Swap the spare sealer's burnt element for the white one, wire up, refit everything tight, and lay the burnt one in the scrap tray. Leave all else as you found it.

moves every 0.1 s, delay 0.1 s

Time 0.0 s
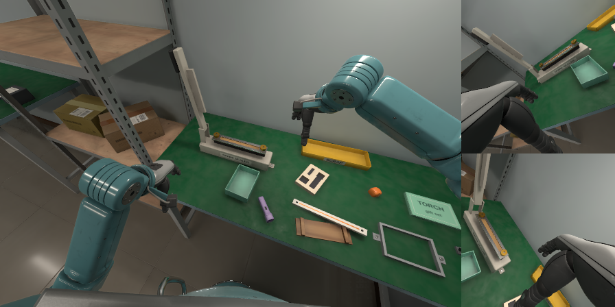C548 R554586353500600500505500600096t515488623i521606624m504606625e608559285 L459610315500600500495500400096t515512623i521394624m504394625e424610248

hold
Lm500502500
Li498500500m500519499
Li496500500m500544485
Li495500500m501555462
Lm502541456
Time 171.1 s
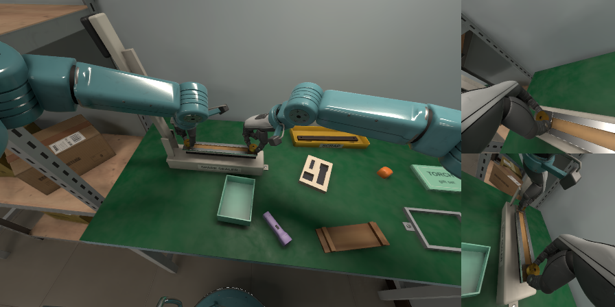C548 R520600348501600500445500583010t514530624i517565625m507544566e597545293 L466600354500600500555500416009t517471624i515436625m506457567e418526304

R499500500500550500500m500500497 L498500500500549499500e461495483
R499500500500552500500 L498500500500550500500i503518494m500500497
R499499500500551500500 L498499500500550500500
R499499500500546500500m500501499 L498499501500545499500e476498485
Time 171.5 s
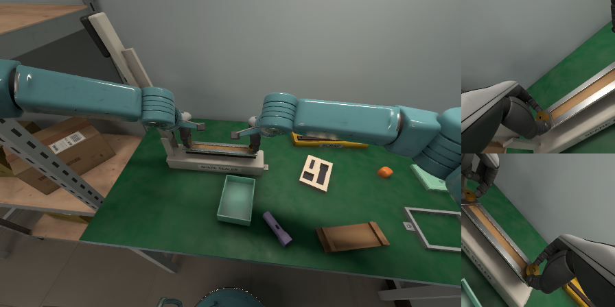C548 R520600348499600500522500598010t515529624i517564625m507544563e586547298 L466600353500600500477499403009t517470624i515436625m506457564e403525296

R499499500500541500500 L498500501500540499500t498481494m500498499e486491489
R499500500500533499500 L498499502500532500500
R499500500499519499500 L498499502500517499500
Rt504519494 L498499503500505499500
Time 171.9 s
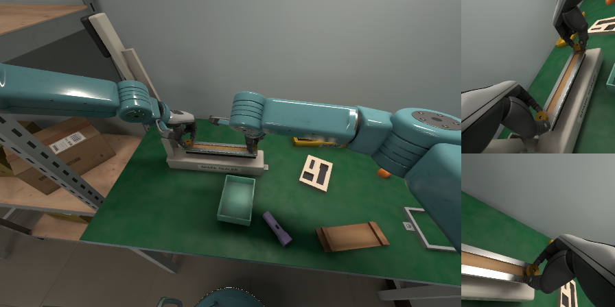C548 R520600348500600500557500582011t515529624i517564625m507545563e574549300 L467600353501600500443500418010t516470624i515436625m506455563e399522294

hold
hold
L500500500500500500500
hold
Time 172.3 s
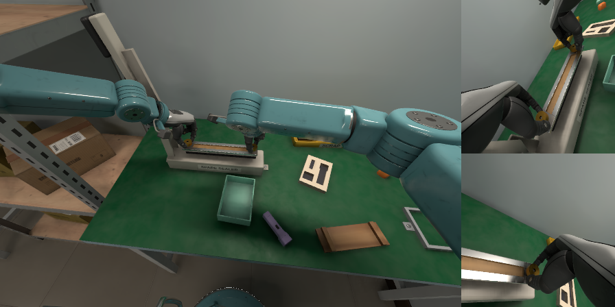C548 R520600348500600500557500582011t515529624i517564625m507545563e574549300 L467600353500600500442500419010t516470624i515436625m506455563e399523293

L499500501
hold
Rt503513496i501487496 Lt501487496i502513496
R499499501500499500500t501504499i500496499 L498499502500498500500t500496499i500504499
R499499501500497500500t500499500i500501500 L498499503500496500500t500501500i500499500e498506500
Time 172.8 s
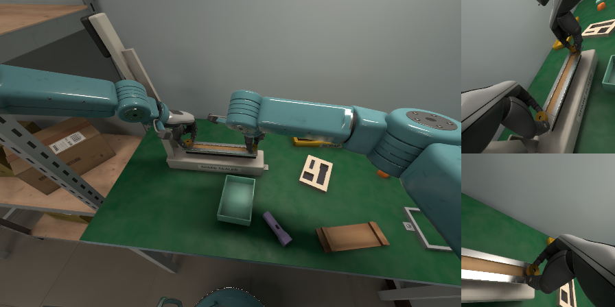C548 R520600348500600500556500583011t515528624i516564625m507545563e574549300 L467600353500600500443500418011t515471624i516435625m506455563e399523293

R499500500500493500500t500499500i501501500 L498499503500493500500i500499500e497509500
R499500500500488500500t500499500i500502500 L498500502500488500500t499501500i500498500
R500500500499479500500t500498500i500502500 L499500501500478500500t499501500i500498500
R501500500499469500500t500496500i500503500 L500500500500468500500t499504500i500496500m500501502
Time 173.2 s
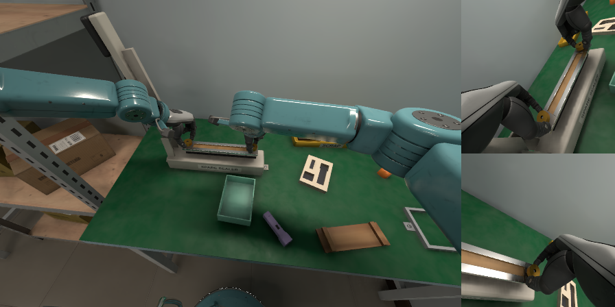C548 R520599348500600500540500592015t515526624i516567625m507545563e579549300 L466599354500600500460500409015t515474625i515433625m506455563e399525294

R501500500500458500500e535493490 L501500500500457500500t500505500m500502506
R501501499500449500500m500499502 L501500501500449500500t500503500m500502507
R501501499499445500500i500501500m500499506 L501500501500445501500m500501507e541499521
R500501500499445501500i499501500m500498507e528492488 L500501500500445501500m500500506
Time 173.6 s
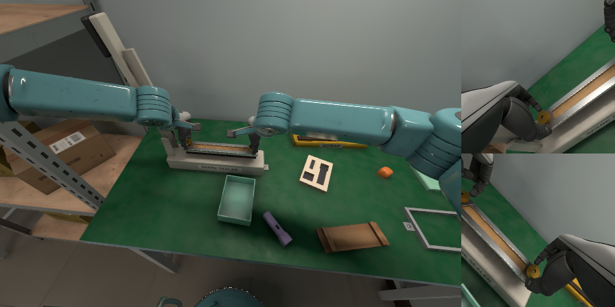C548 R520600348501600499482501598019t514523624i516569626m507544564e594547295 L466600354501600500518500402019t515477625i515430625m506457569e410526301

R500499501500451501500i499501500m500499507 L500500499500450501500m500500502
R500499501500456501500m499500505 L500500499500456500500m500500502
R500499501500459501500m499501504 L500500499500458500500m500499502e537504510
R501500501500459501500 L501501500500459500500
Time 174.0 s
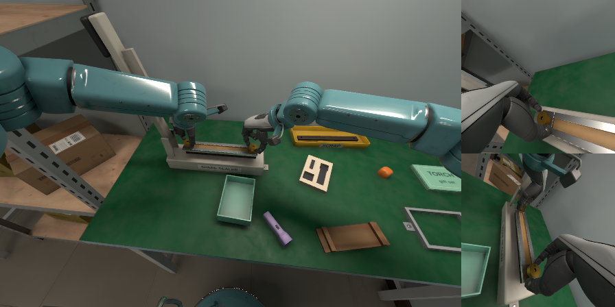C548 R520600348501600499418501557019t514523624i515570626m506543573e598545293 L466600354501600500582500443019t515478625i516429625m506457573e426528306

R500500500500458500500 L501500500500459501500
R499501499500455500500 L500501500499456500500
R499500500500450500500 L500500500500451500500e535515503
R500500500500450500500 L500500500500451500500
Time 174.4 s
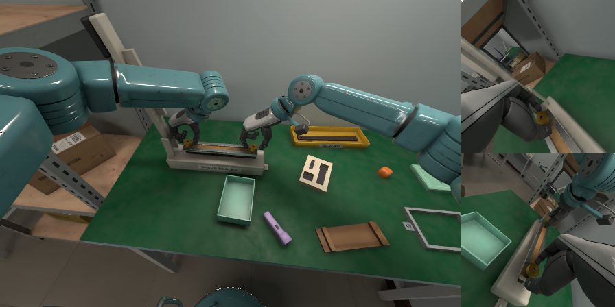C548 R520600348501600500400501505019t514523624i515571626m506544574e587550297 L466600354500600500600500496020t515478625i516429625m506456574e440534308

R499500500500453500500 L500500500500454500500
R499500500501458500500 L499500500500460500500
R499500499501474499500 L499500500500475501500
hold
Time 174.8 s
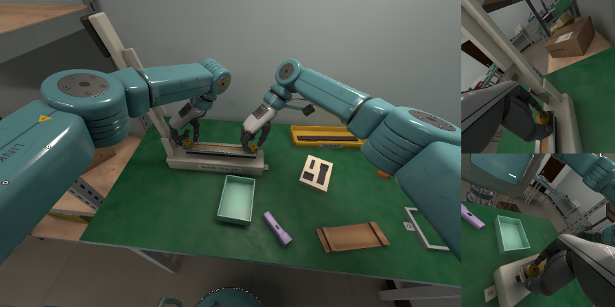C548 R519600348499600500418499443019t514523624i515571626m506544574e567548301 L466600354500600500582500558020t515478625i516429625m506456574e452540307

R502500500500498499500
hold
hold
hold
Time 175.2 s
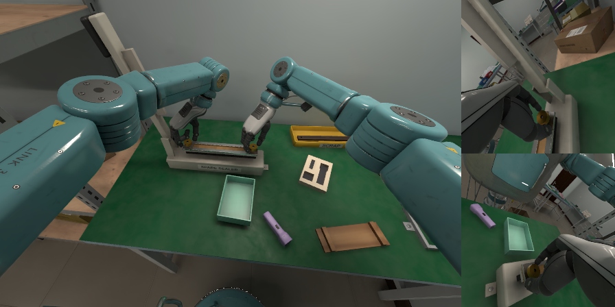C548 R520600348500600500419500441019t514523624i515571626m506544574e565548302 L466600354500600500581500558020t515478625i516429625m506456574e453541307

hold
R500500501500501500500t501505500i500495500 Lt500494500i499505500
R500500501500502500500 L500501500500501500500
R500500500500503500500i500494500 L500501500500503499500t500494500i500505500
R500500499500505500500t500504500i500494500 L500500500500506500500t500495500i500506500
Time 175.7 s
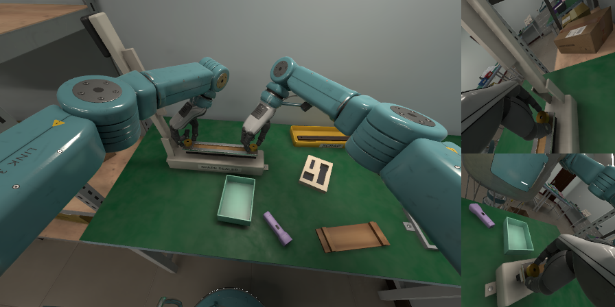C548 R520600348500600500418500443014t515527624i516567626m506544574e566548302 L466600354500600500582500557013t515473625i515433626m506456574e452540308

R500500500500511500500t500499500i500498499 L500500500500511500500t500499499i500502499
R501500501500519500500t501507498i501492497m500500499 L500500500500518500500t500492498i501509498m500500498
R501500501501532500500t502515496i502486495m500500497e545504491 L500500500500531500500t501485495i503515495m500500497e477484502
R501500500501544500500t502519494i503481494 L500500501500543500500t501480494i503519494
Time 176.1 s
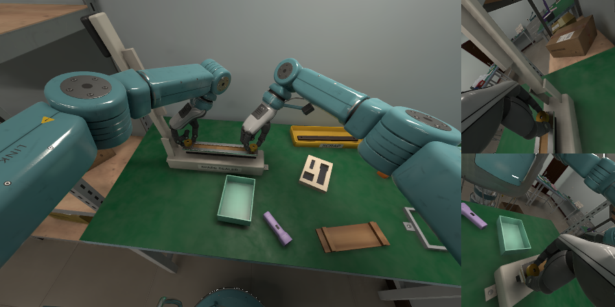C548 R520600348501600500408501462011t515528624i516565625m506544573e578550299 L466600354500600500592500539011t515472624i515435625m506456574e445537308

R501499499500549500500m500500497 L500499500500548500500t502481494m500500497
R501500500500549501500m500500497e540492485 L500499500500548499500t502480494i503519494m500500497
R500499500500546501500t503516495m500500497 L500499500500545499500m500500497
R500499499500543501500t503517495m500500497 L500499500500542500500m500500497e469486494
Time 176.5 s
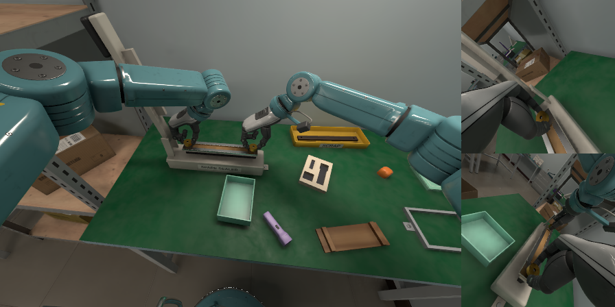C548 R520600348501600500404501529010t514529624i517564625m506544569e595547294 L466600354500600500596500471010t515471624i515436625m506456570e431530307

R500500500500541501500m500500497e510492496 L500500500500541500500
R500499500500541500500 L500500500500541500500m500500497
R500499500500543500500m500500497 L499499500500542500500
R499500500501547500500 L499499500500545499500m500500497e463493486
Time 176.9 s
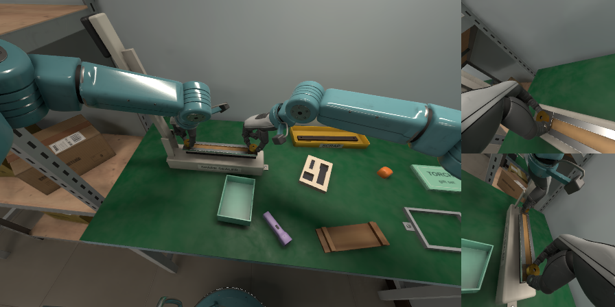C548 R520600348500600499438501579010t514529624i517565625m506544566e597545293 L466600354500600500561500421010t515471624i516436625m507456566e418526304

R499500500501550500500 L499500500500549499500
R499499500500551499500t504517495m500501498 L499500500500550500500m500499497
R499499500500550499500 L499500500500549500500e470498483
R499499500501546499500 L499500501499545500500
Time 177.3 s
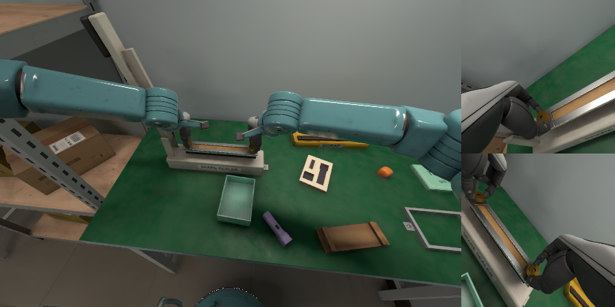C548 R520600348500600499505501600010t514529624i517564625m506545563e586547298 L466600353500600500495500400011t515471624i516436625m507455563e403524296

R499499500501542499500e462502510 L499500500499541499500e488492490
R499499500500533499500 L499500501500532499500
R499499500500518499500 L499499501500517499500
hold
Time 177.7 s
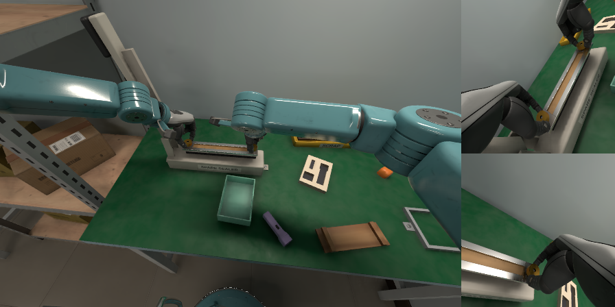C548 R520600348500600500556500583011t514529624i516564625m506545563e574548300 L466600353500600500443500418011t516471624i516436626m507455562e399522293

hold
hold
R499499501500499500500t503511498i501489497 L500500501500498500500t501488497i501511497
R499499501500498500500t500502500i500498500 L500500501500497500500t500498500i500502500e499503500
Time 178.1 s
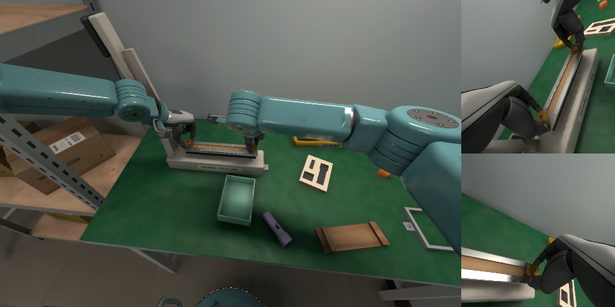C548 R520600348500600500556500583011t514529624i516564625m506545563e574548301 L466600354500600500444500417011t516471625i516436625m507455562e399522294

R499499500500494500500t500499500i500501500 L500499501500494500500t500501500i500499500e498506500
R499500500500489500500t500499500i500501500 L499500501500489500500t500501500i500498500
R500500500500480500500t501498499i501501499 L499500500500480500500t500501500i500498500
R501500500500470500500t501498500i501502500 L500500500500470500500t500502500i500497500
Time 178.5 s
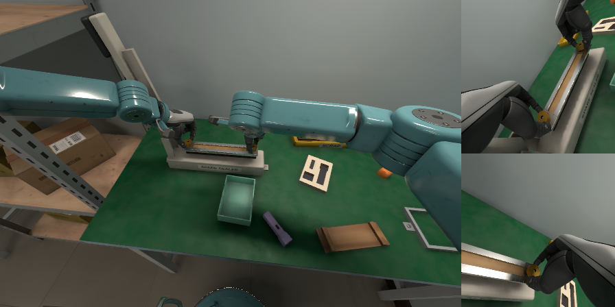C548 R520600348500600500542500591014t514527624i516567626m506545563e578548300 L466600354500600500459500409015t516474625i515433626m507455562e399524294

R501500500499458500500t500496500i500503500 L501500500500458500500t500505499i500495499m500501503
R501500500499449500500t500498500m500500501e539493487 L501500500500449500500t500504499m500502507e530501518
R501500500500445500500t500498500i499502500m500499505 L501500500500445500500t500502500i500498500m500502508
R501500500500445501500m500498507e529492488 L501500500500445500500m500501507
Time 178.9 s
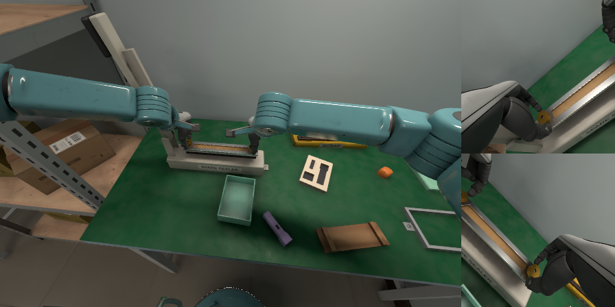C548 R520600348501600499484501599018t514524624i516570626m506545563e593546295 L466600354501600500516500401020t516478624i515429625m507457567e410526300

R500500500500450501500i499501500m500498508 L500501499500450501500m500500505e543504517
R500499501500456501500m500500506 L500500500500455501500
R500499501500459501500m500500502 L500500499499458501500e536506510
R500500501500459500500m500500502 L500501499499459500500e535505508
